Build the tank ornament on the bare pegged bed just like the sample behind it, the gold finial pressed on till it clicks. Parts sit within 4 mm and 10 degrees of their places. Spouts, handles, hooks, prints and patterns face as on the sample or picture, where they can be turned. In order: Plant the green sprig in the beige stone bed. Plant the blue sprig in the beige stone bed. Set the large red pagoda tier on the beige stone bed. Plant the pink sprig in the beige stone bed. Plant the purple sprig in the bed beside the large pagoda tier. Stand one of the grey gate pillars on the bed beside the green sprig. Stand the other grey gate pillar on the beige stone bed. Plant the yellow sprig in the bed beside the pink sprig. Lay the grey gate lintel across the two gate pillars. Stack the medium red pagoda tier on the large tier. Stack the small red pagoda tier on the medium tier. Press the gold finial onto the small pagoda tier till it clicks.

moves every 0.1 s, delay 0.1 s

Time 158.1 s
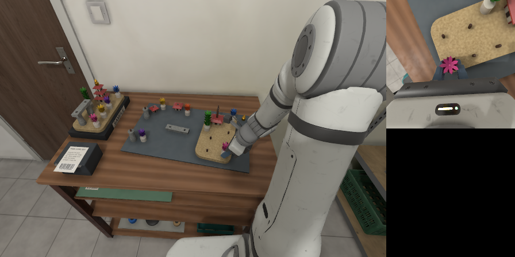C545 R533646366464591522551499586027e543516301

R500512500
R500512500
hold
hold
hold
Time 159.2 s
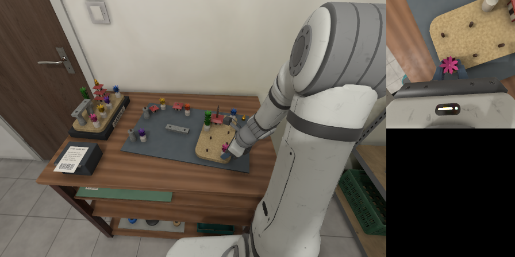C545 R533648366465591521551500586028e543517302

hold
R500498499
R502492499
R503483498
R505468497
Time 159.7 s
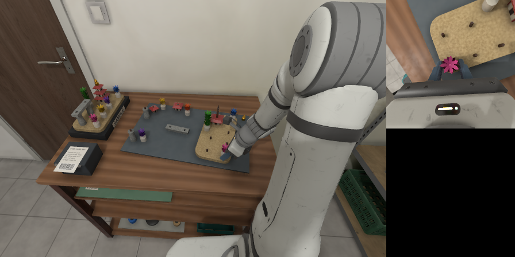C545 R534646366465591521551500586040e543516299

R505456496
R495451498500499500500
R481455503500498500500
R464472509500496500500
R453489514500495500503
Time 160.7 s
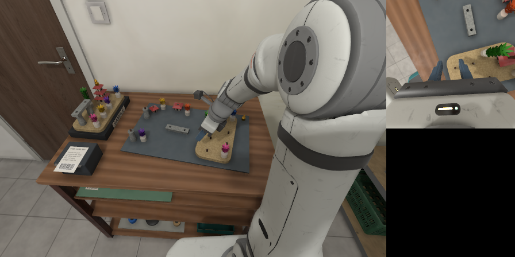C545 R503626374463591517542500591043e532514293

R445509517501496501500
R444509518501496501500
R444508518500495500500
R444508518500495500500
R445508517500495501500
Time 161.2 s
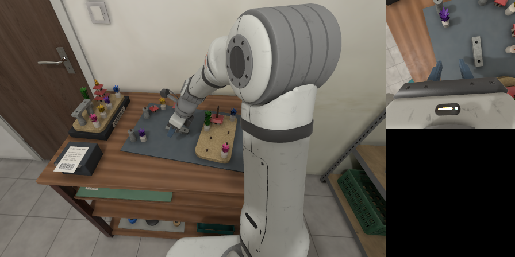C545 R474630383462592514534500594043e520520306

R445508517500496501500
R448509517500496501500
R460511513500497501500
R476512508501498501500
R489509504
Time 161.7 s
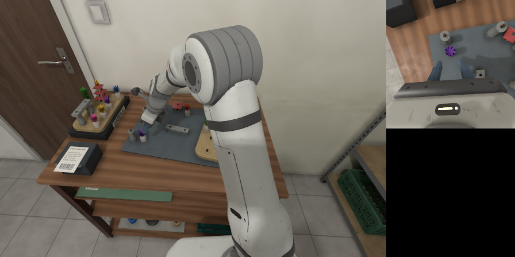C545 R450635391461591511528500596043e508528316

R496505501
R499501500500500500500
R501500500
hold
hold
R499507500
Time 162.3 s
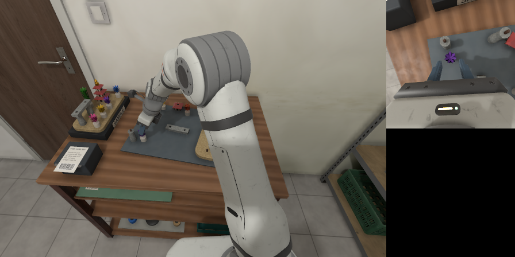C545 R448637391461591511527500596043e507529317

R497516501
R494526502
R493531502
R494530501
R495524501
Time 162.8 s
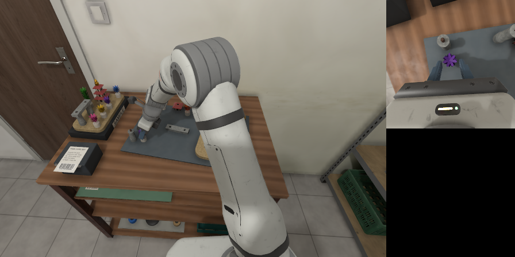C545 R446648392461591511527500596043e503535323

R497513501
R499506500
hold
hold
hold
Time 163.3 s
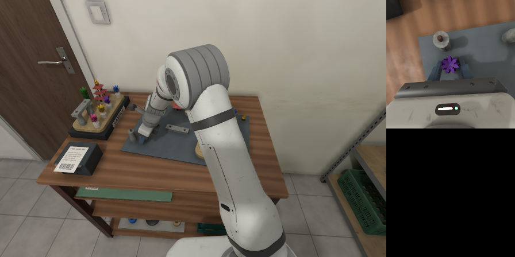C545 R445653392461591511527500596043e502537325

R500499500500500500460
R500499500500500500460
R500500500500500500460
R500500500500500500460
hold
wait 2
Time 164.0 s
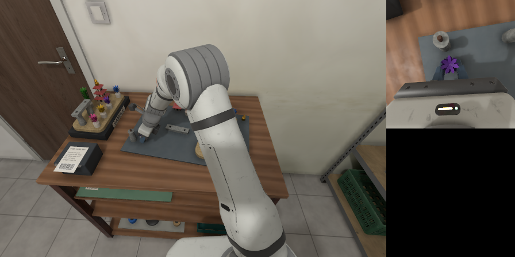C545 R445653392461591511527500596027e502537325

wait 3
R501493500
R502485500
R505472500
R511464500500502500500
R522459501500504500500
R533462501500505500500
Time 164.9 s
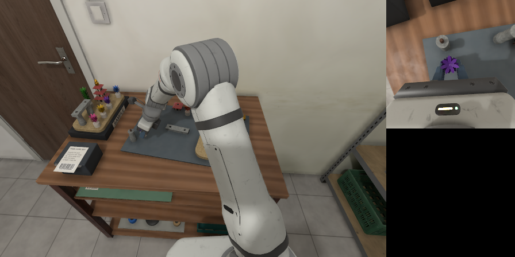C545 R448641392461591512529500596027e508530318

R543470502500506500500
R549478503500507500500
R552483503499508500500
R553485503499508500500
R553486503500508499500
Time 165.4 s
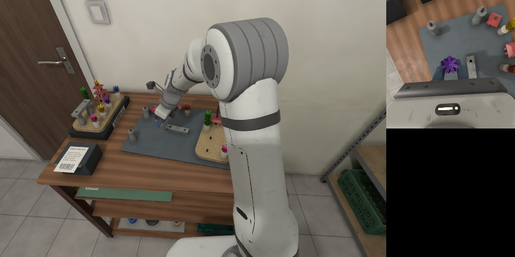C545 R471628394462591516540500592027e521522310

R553485503500508499500
R552485503500509499500
R553486503500509500500
R553485503500508500500
R553485503500508500500
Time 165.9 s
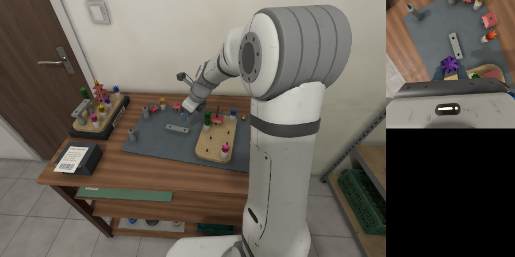C545 R499621395465591522554500584027e531517303

R552485503500508499500
R552486503500508499500
R553486504500508499500
R553490504500508500500
R550502503500508500500
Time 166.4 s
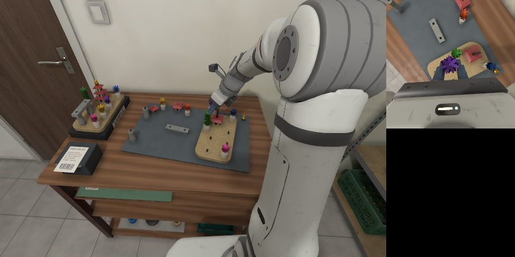C545 R526613397469591527565500576027e539515298

R544517502500507500500
R530534502500505499500
R516547502500503499500
R506552501
R502550500
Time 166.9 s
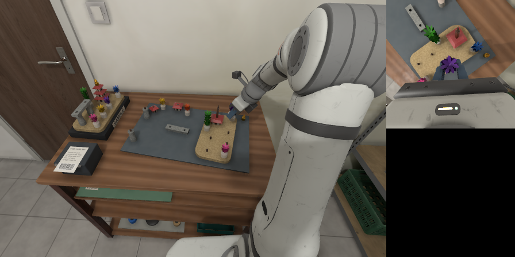C545 R542628397471591529571500570027e544519307

R500540499
R500528499
R500514500
R500505500
hold
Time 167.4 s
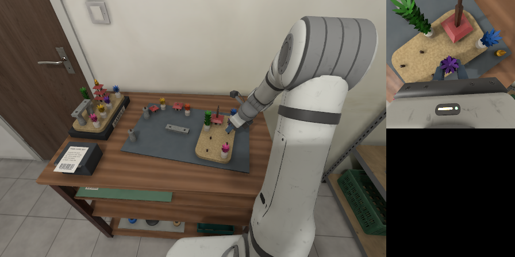C545 R543643397472591530572500570027e546524315

R500500500
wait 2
R500501499
R500503499
R500506500
R500507500
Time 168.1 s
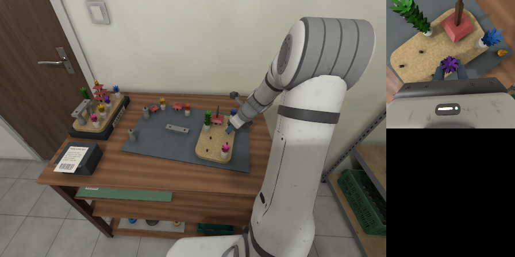C545 R543644397472591530572499570027e546524316

R500509500
R500510500
R500513500
R500514499
R500512499
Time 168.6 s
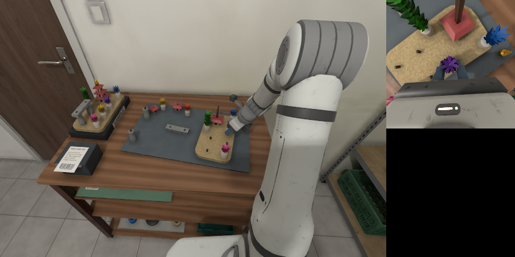C545 R543648398471591530572499570027e547526319

hold
R500510499
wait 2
R500508499
R500506499
R500503499
R500501499
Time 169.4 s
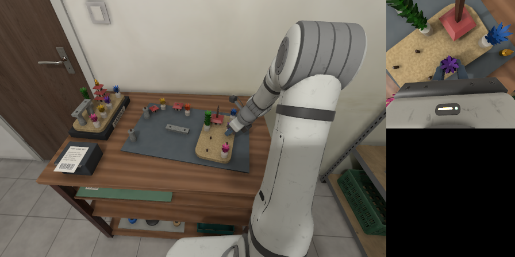C545 R543648398471591530572499570027e547526318

R500500499
R500500500499500500514
hold
hold
hold
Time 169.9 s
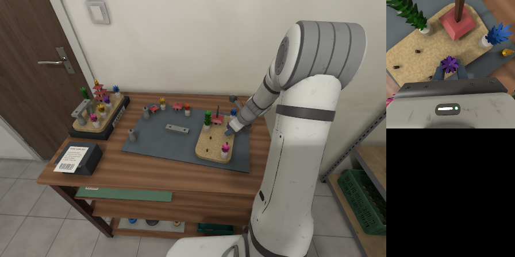C545 R543648397471591529572500570034e547526318

hold
hold
R501498499
R502492498
R503483497
R504468495
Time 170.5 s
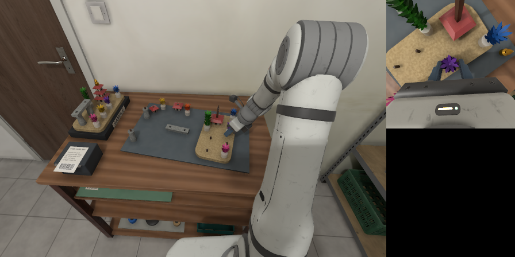C545 R543646397471591529572500570041e546524316

R506456493
R508447492
R506445492
R496448496499503500500
R483455501499505499500
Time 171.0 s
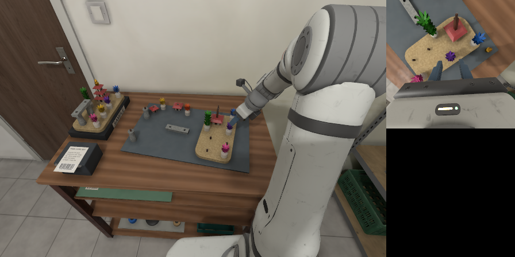C545 R546622393472591530572500570041e544516299

R466473508498508499500
R455491514497510499504
R449505518497511499500
R447509519497511499500
R447511518497511500500
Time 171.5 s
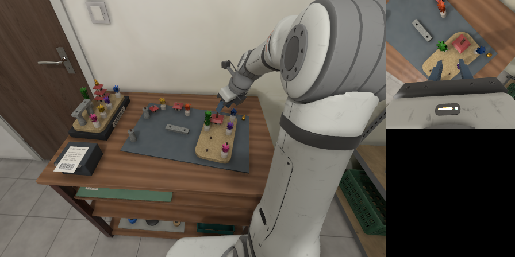C545 R526614399479593530582501557045e536516300

R448511519497511500500
R448512519497512499500
R447511518498512499500
R447511518498511499500
R448511518498511500500
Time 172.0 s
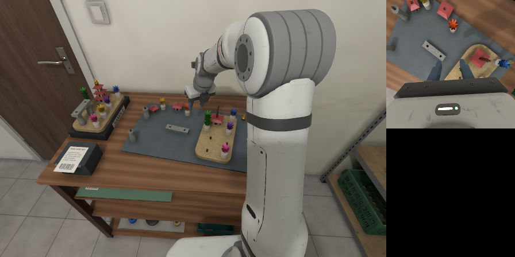C545 R499620409486595528592502539045e524522312

R448512518497511500500
R447511518497511500500
R447511518497511499500
R447511518498511499500
R447511518498511499500
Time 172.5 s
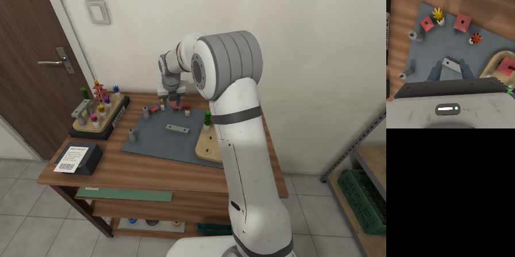C545 R472626419493597525598502521045e508535325

R448511518498512500500
R448512518497511499500
R451512517497510499500
R463513513498508500500
R479512509
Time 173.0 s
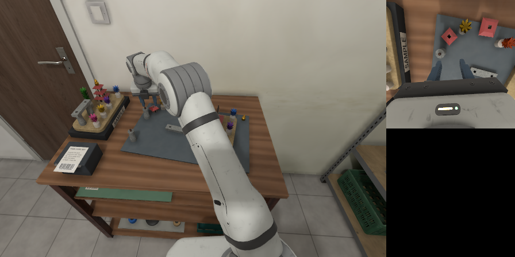C545 R446632427500598521600500502045e492556337

R492508505501502500500
R497504502
R499501500500500500500
hold
hold
